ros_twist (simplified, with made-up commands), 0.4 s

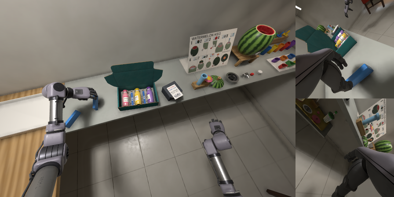R 352 -491 740, -5 -48 -87, 100 -3 -4, 96, tips 15 -12 123, 26 105 124, 5 106 125, -16 106 122, -40 102 103. L 557 409 862, 24 4 -97, -18 98 0, 46, tips 15 -17 124, 23 -77 125, 5 -77 125, -14 -78 122, -35 -78 109. Base. Camera 222 0 1543, 44 0 -90, -1 -100 0

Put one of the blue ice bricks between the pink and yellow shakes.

right_twist: {linear: {x: 0.000, y: 0.000, z: 0.000}, angular: {x: 0.00, y: 0.00, z: 0.00}}
right_gripper: {position: 0.096}
right_thumb: {thumb_x: 0.000, thumb_y: 0.000, thumb_z: 0.000}
right_index: {index_x: 0.000, index_y: 0.000, index_z: 0.000}
right_middle: {middle_x: 0.000, middle_y: 0.000, middle_z: 0.000}
right_ring: {ring_x: 0.000, ring_y: 0.000, ring_z: 0.000}
right_little: {little_x: 0.000, little_y: 0.000, little_z: 0.000}
left_twist: {linear: {x: 0.005, y: 0.001, z: -0.025}, angular: {x: 0.00, y: 0.00, z: 0.00}}
left_gripper: {position: 0.044}
left_thumb: {thumb_x: 0.000, thumb_y: -0.003, thumb_z: 0.000}
left_index: {index_x: 0.000, index_y: 0.004, index_z: 0.000}
left_middle: {middle_x: 0.000, middle_y: 0.000, middle_z: 0.000}
left_ring: {ring_x: 0.000, ring_y: 0.003, ring_z: 0.000}
left_little: {little_x: 0.001, little_y: 0.003, little_z: 0.000}
cmd_vel: {linear: {x: 0.000, y: 0.000}, angular: {z: 0.000}}
